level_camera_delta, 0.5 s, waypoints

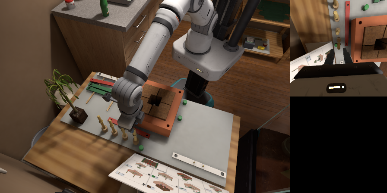R -56 603 282, 0 100 -1, 37 0 93, 29. Camera 797, -1 82 57, 100 1 0

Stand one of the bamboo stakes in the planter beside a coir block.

R501550500501500500500
